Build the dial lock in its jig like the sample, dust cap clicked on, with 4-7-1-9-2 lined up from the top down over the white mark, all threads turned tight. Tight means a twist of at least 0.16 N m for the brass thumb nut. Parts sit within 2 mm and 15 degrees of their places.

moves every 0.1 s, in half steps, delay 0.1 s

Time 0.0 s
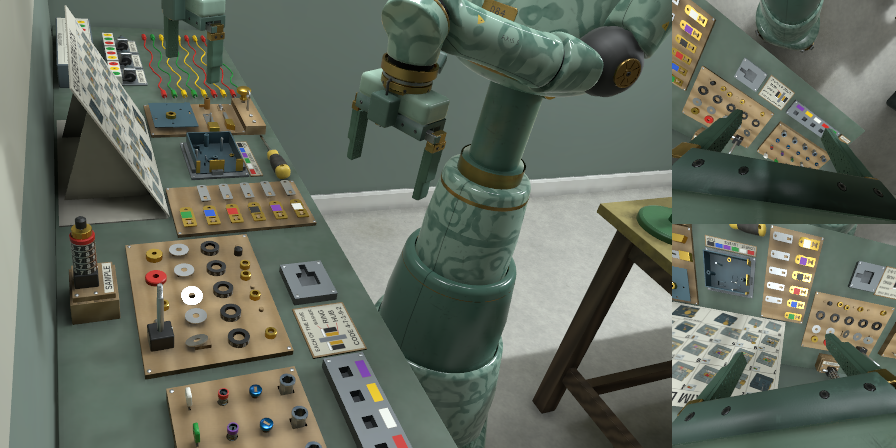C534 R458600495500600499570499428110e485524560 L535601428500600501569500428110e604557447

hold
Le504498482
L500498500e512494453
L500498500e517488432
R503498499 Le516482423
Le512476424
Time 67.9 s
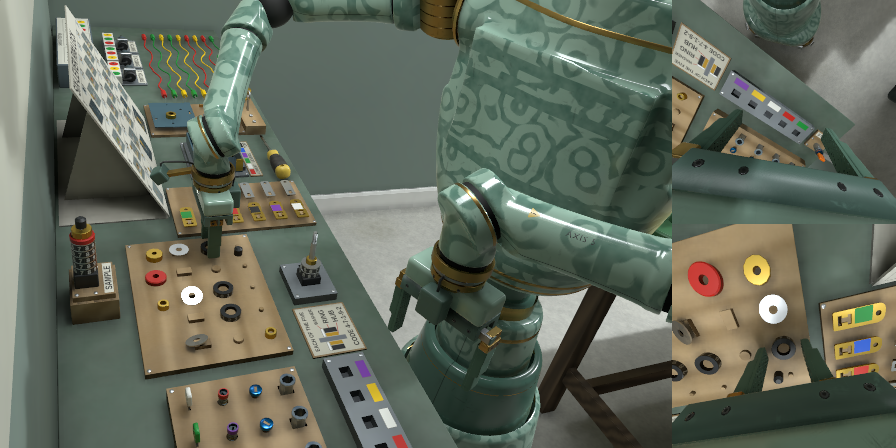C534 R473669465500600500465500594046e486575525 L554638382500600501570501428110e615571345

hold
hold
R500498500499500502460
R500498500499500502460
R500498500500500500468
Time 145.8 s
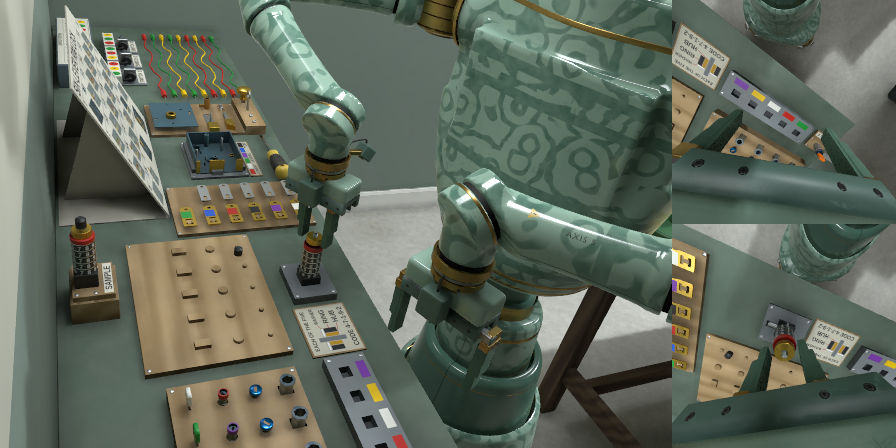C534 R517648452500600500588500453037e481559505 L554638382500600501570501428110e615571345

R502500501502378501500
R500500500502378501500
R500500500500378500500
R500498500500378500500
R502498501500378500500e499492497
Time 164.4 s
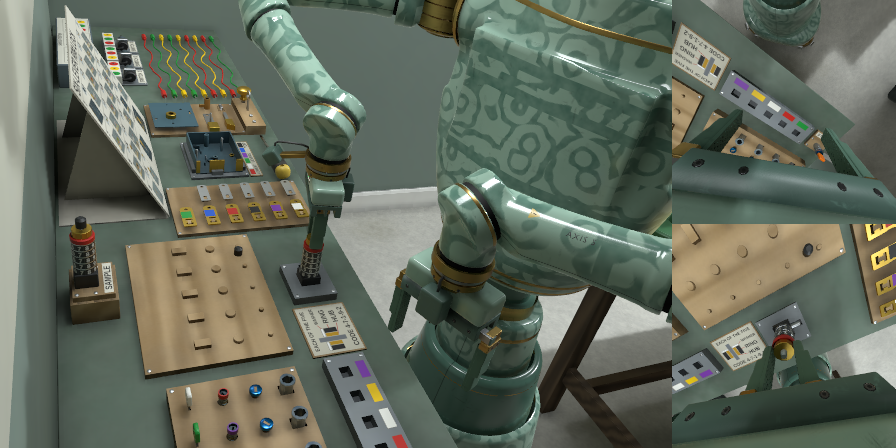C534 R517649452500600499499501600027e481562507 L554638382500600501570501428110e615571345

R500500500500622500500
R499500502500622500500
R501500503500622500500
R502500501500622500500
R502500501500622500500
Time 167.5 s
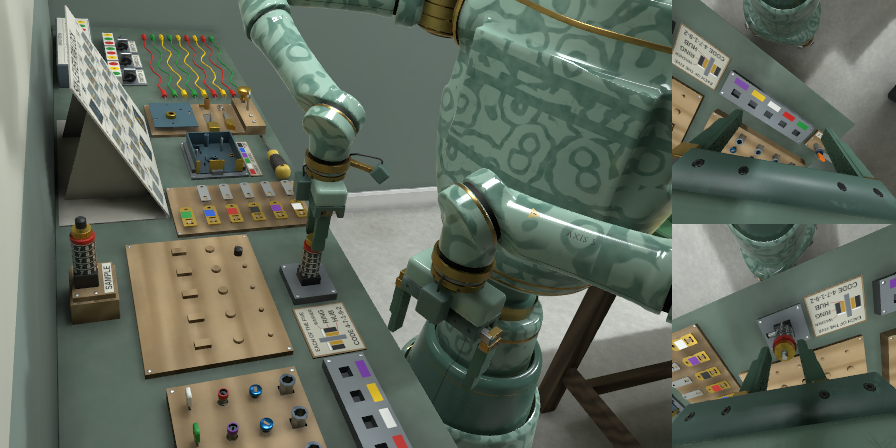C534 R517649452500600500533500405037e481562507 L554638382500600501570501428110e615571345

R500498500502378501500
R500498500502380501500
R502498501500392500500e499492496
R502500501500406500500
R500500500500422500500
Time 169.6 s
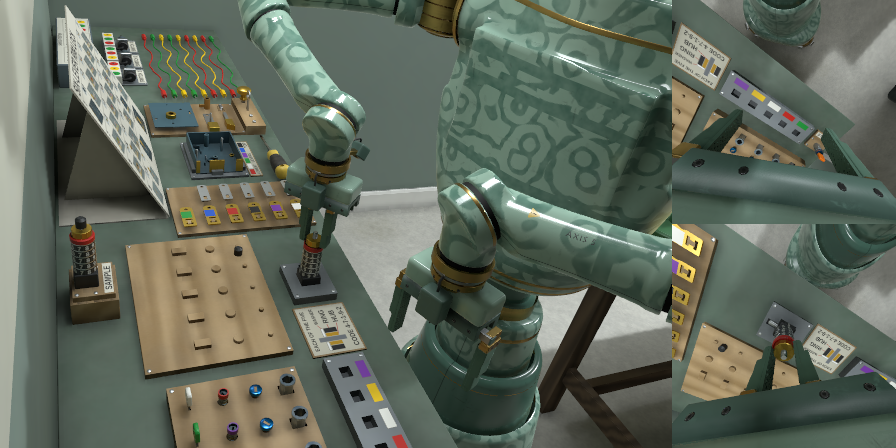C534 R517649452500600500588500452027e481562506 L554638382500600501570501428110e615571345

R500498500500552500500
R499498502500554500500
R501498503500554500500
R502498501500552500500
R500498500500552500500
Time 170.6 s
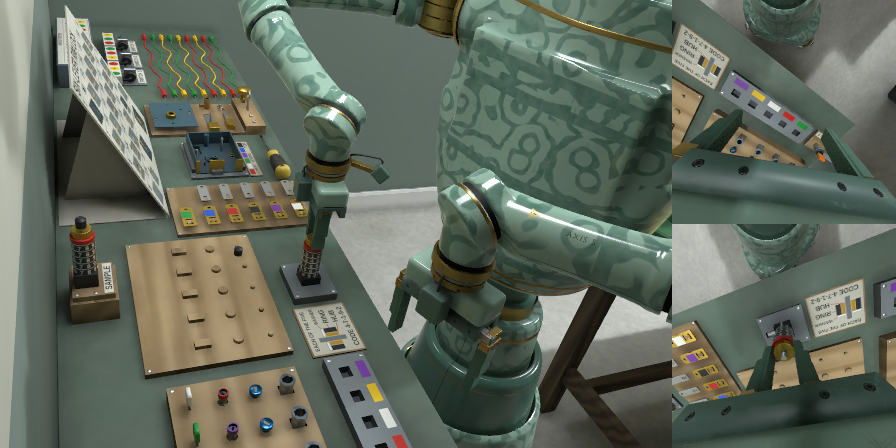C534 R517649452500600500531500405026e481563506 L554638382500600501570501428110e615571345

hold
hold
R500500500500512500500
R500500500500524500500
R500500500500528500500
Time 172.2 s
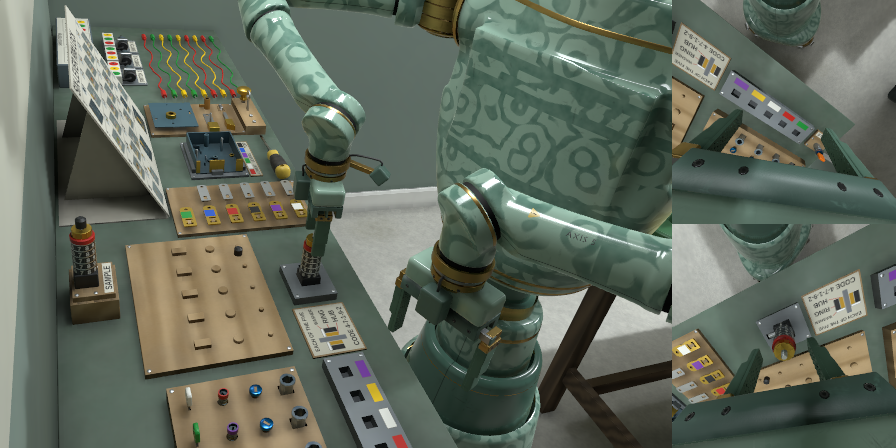C534 R517649452500600500516500401062e481563507 L554638382500600501570501428110e615571345

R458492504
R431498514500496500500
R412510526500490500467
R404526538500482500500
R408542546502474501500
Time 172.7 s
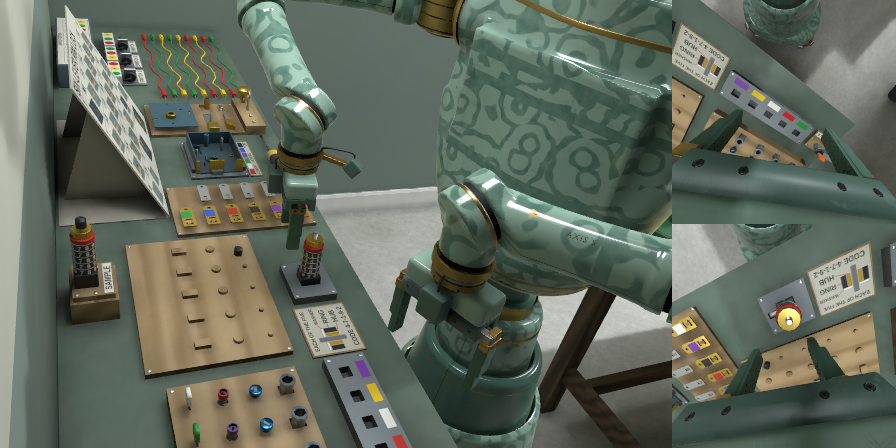C534 R504649455500600500519500402055e482562516 L554638382500600501570501428110e615571345

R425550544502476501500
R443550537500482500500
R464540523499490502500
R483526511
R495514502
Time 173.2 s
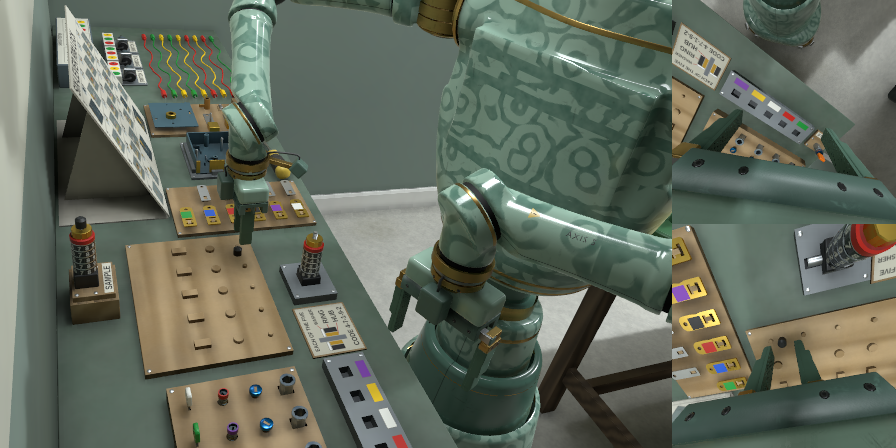C534 R486661464501600500536500407029e484566525 L554638382500600501570501428110e615571345

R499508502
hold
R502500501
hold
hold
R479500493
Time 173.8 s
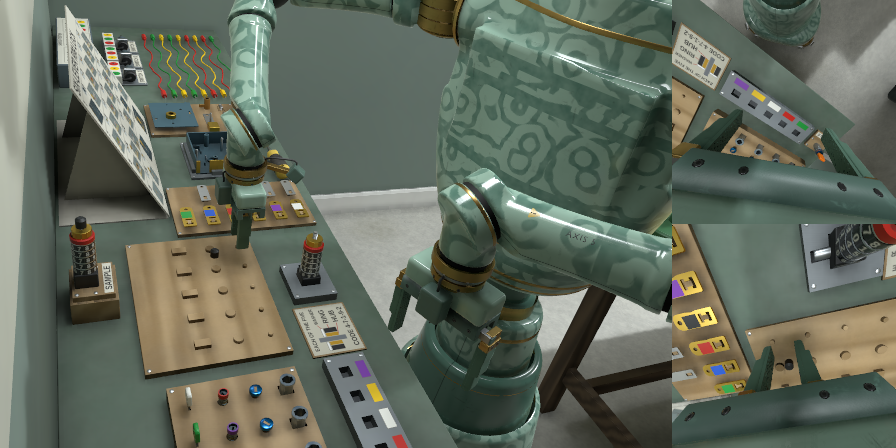C534 R485663465500600500536500407029e484567525 L554638382500600501570501428110e615571345

R458502485
R453512483e494500475
R458524485
R475526491
R492524497
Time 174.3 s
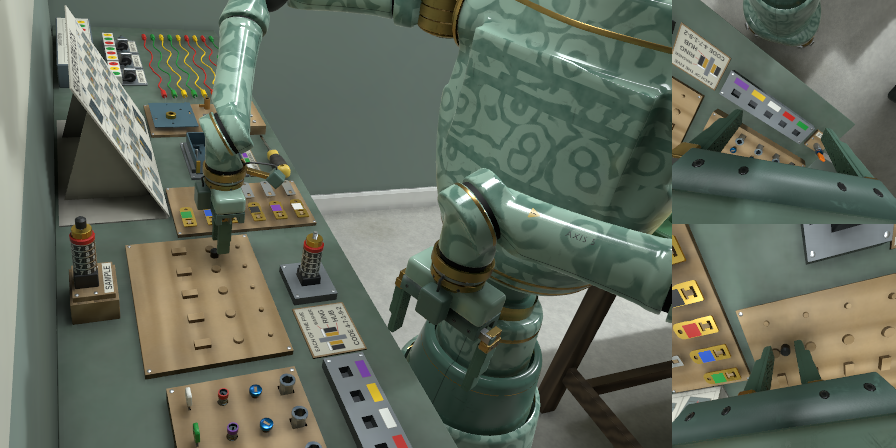C534 R477666462500600500536500407029e483568520 L554638382500600501570501428110e615571345

R500514500
hold
hold
R500498500500500500471
hold
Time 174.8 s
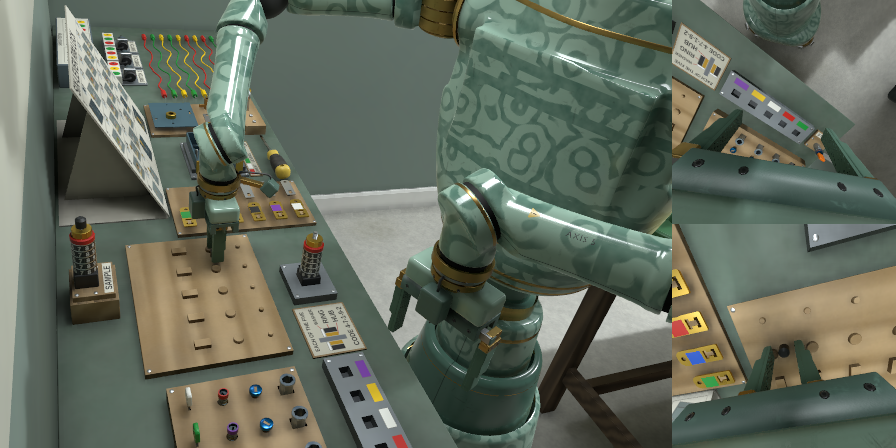C534 R476669461500600500536500407029e483570518 L554638382500600501570501428110e615571345

hold
hold
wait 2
R502480501
R506458500
R521436495500504500500
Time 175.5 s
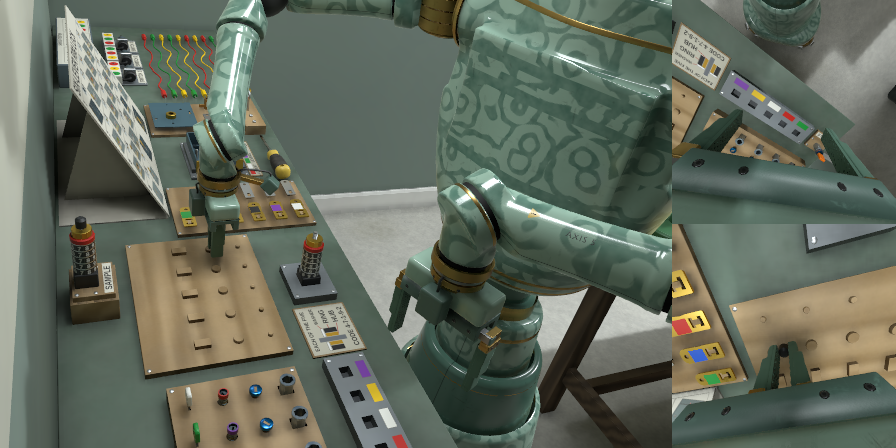C534 R475666461500600500536500407014e483569518 L554638382500600501570501428110e615571345

R539424490500508500500
R560422487500512500500
R576426484500516500500
R588436480501516498500e496472486
R594446480501516498500e494472475
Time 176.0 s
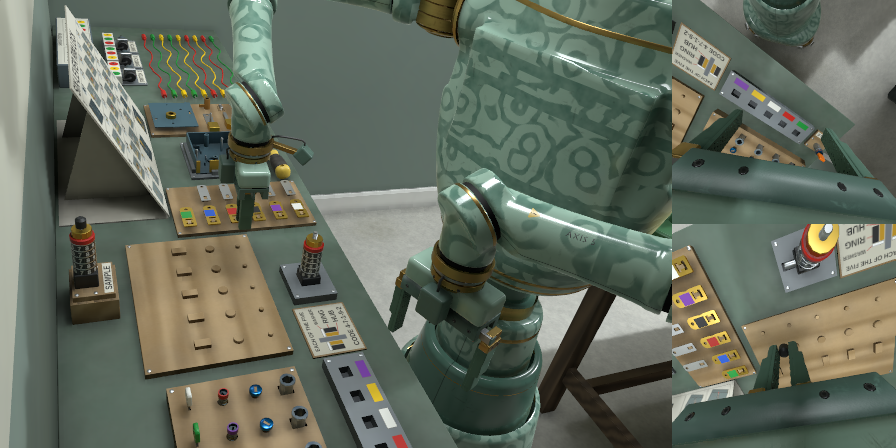C534 R489648458499600500527500404014e483561523 L554638382500600501570501428110e615571345

R601456478501516498500
R601466478500514500500
R587480482
R569492486
R543504492
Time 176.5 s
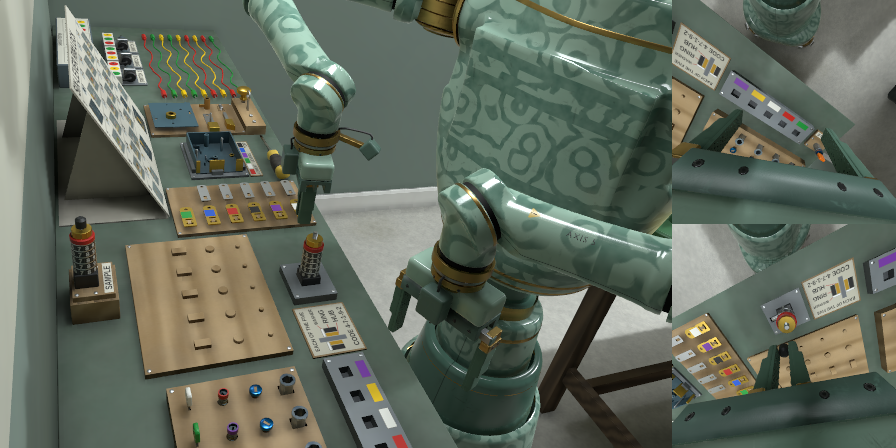C534 R513639453499600500516500401014e481556513 L554638382500600501570501428110e615571345

R522508497
R507506498
hold
R500500500
hold
R501502503
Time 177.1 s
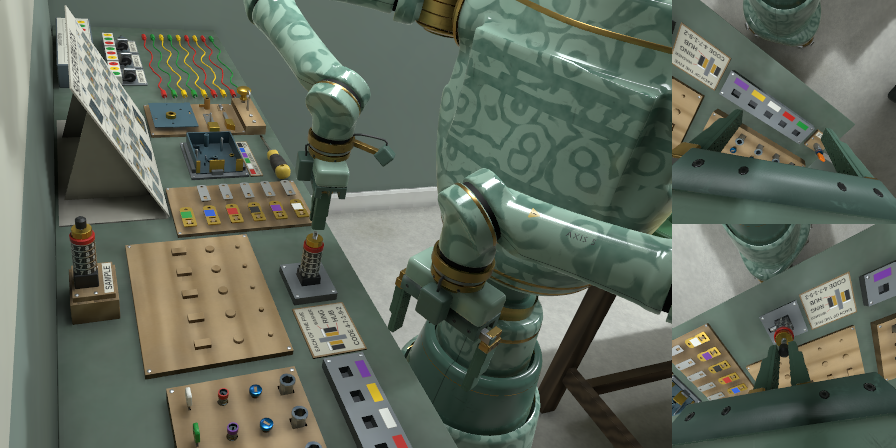C534 R517640452500600500517500401014e481557508 L554638382500600501570501428110e615571345

R502510501
R500518500
R500520500
R500518500
R500512500
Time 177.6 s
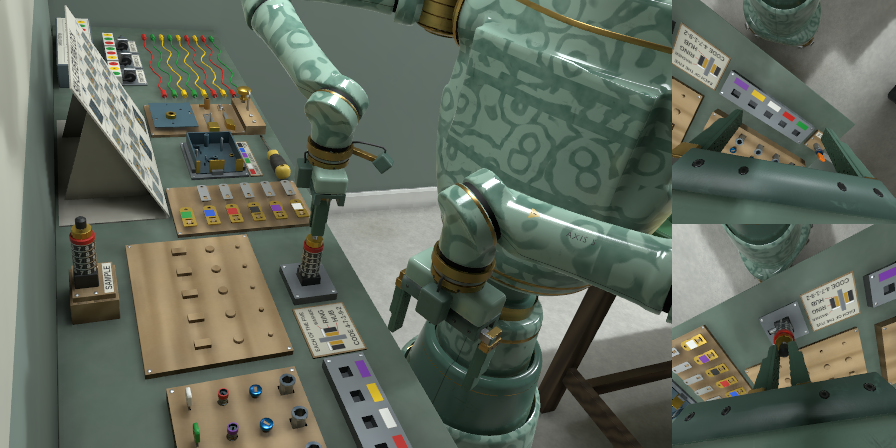C534 R517644452500600500517500401014e481559507 L554638382500600501570501428110e615571345

R500508500
hold
R499506502
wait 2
R500500500
hold
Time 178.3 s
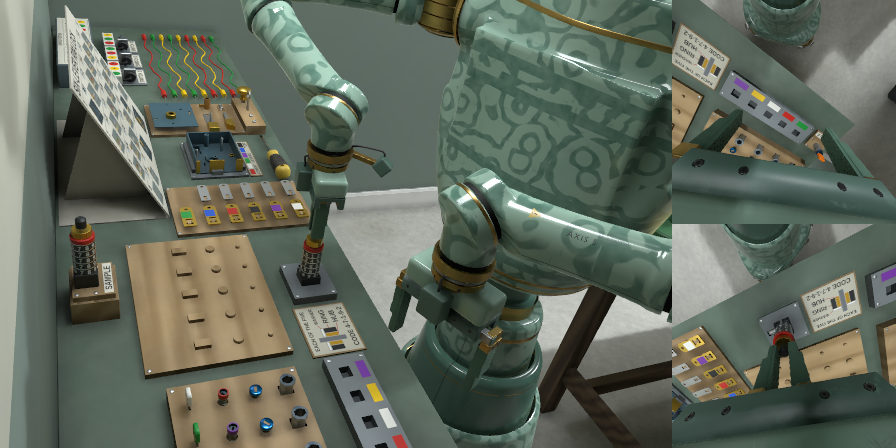C534 R517645452500600500517500401014e481560507 L554638382500600501570501428110e615571345

hold
hold
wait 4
R500500500500500500510
hold
hold
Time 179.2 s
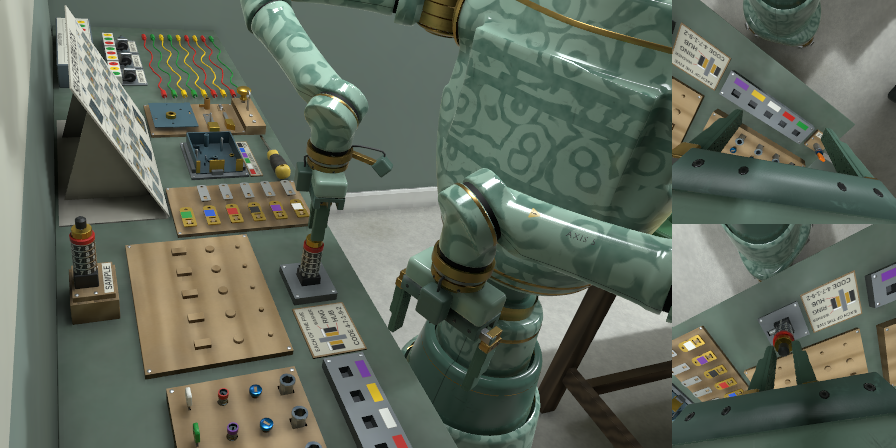C534 R517645452500600500517500401024e481560507 L554638382500600501570501428110e615571345

R502498501
R502494501
R502484501
R499474502
R499480502
hold
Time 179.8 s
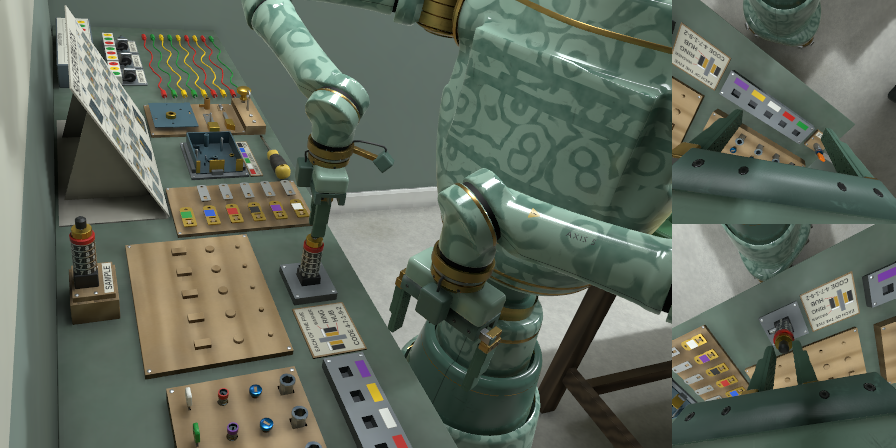C534 R517642452500600500517500401024e481558508 L554638382500600501570501428110e615571345

hold
R500500500500502500476
hold
R502500501500500500500
hold
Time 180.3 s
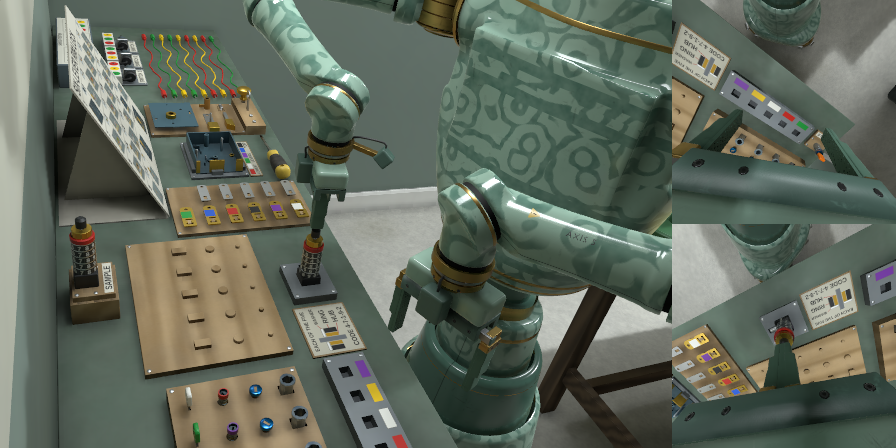C534 R517641452500600500516500401000e481558508 L554638382500600501570501428110e615571345

hold
R500502500
R500506500
R500508500
R500508500
R502508501
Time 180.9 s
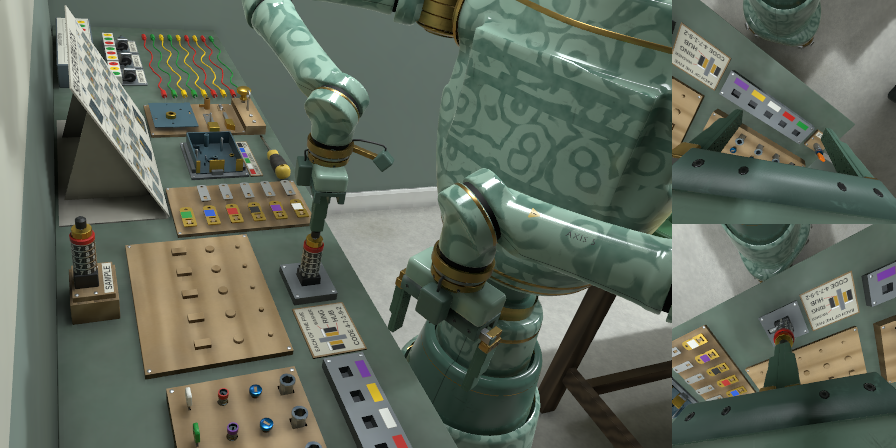C534 R517642452500600500516500401000e481558508 L554638382500600501570501428110e615571345

R501512503
R499514502
R499518502
R499520502
R501520503
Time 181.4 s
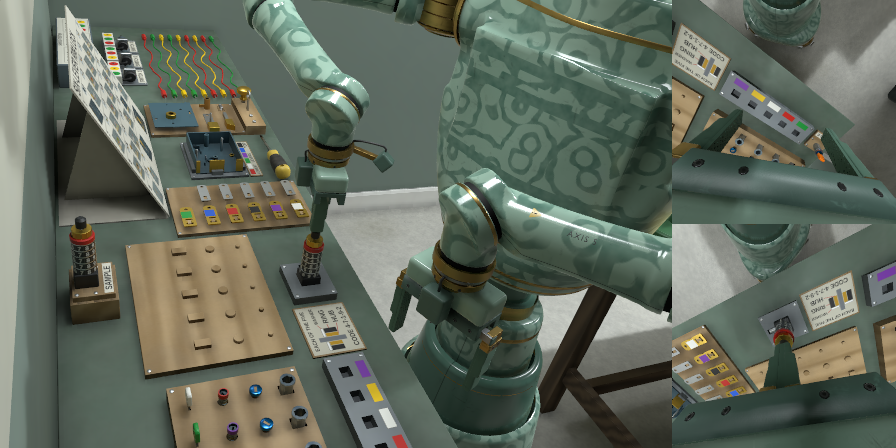C534 R517643452499600500516500401000e481559508 L554637382500600501570501428110e615571345

hold
hold
R501504503
R502486501501500498540
R512472496501500498540
R527464490500500500540
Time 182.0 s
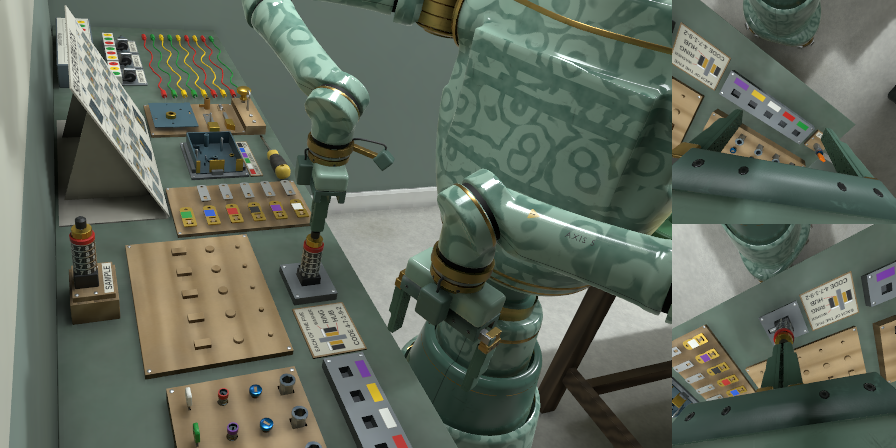C534 R517641452500600500516500401018e481558508 L554638382500600501570501428110e615572345

R550470479500500500540
R568482469500500500540
R576492465500500500519
R574498469
R557500477
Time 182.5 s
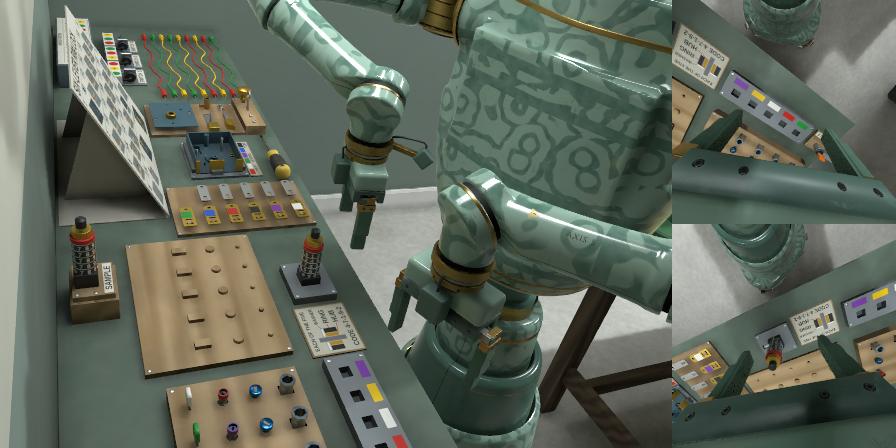C534 R532636445500600500516500401090e482554492 L554638382500600501570501428110e615571345

R538502483
R520500490
R512500496
hold
hold
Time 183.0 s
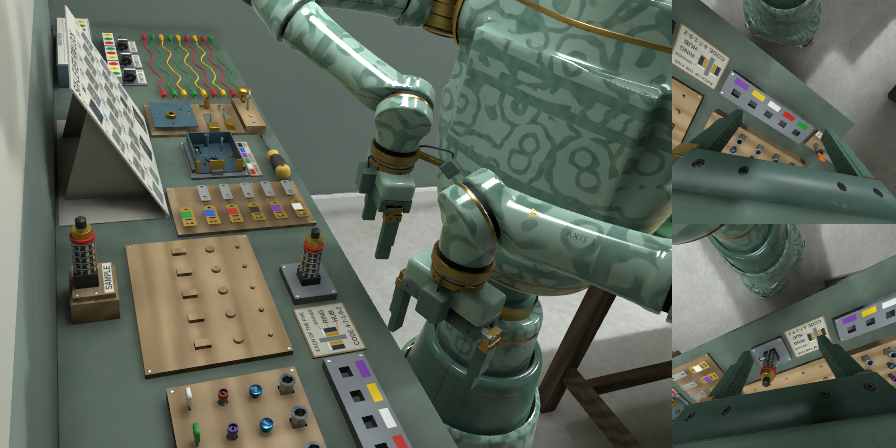C534 R540636442500600500516500401090e485554480 L554638382500600501570501428110e615571345

hold
hold
hold
hold
hold
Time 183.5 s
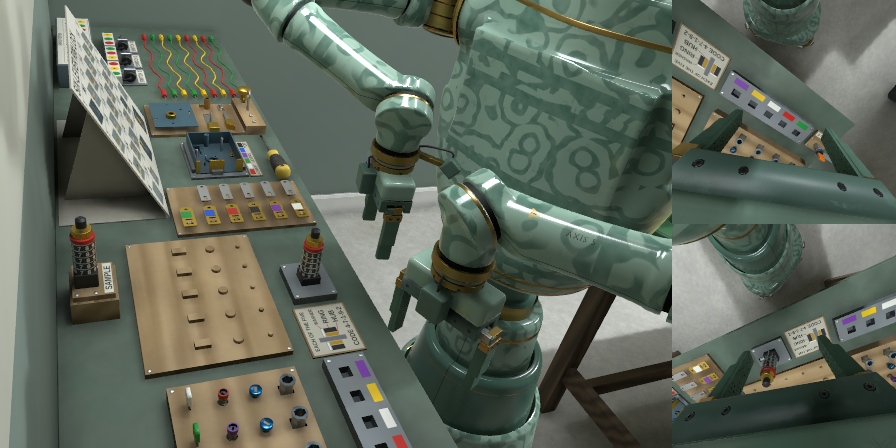C534 R540636442500600500516500401090e485554480 L554638382500600501570501428110e615571345

hold
hold
hold
hold
hold
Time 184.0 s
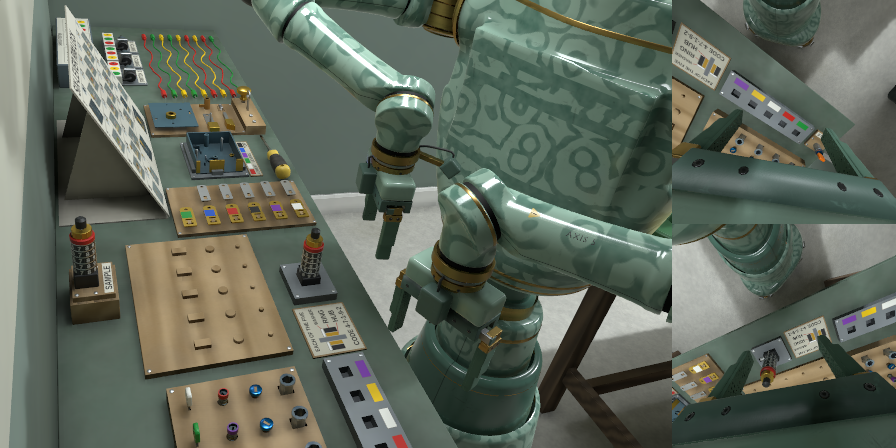C534 R540636442500600500516500401090e485554480 L554638382500600501570501428110e615571345

done
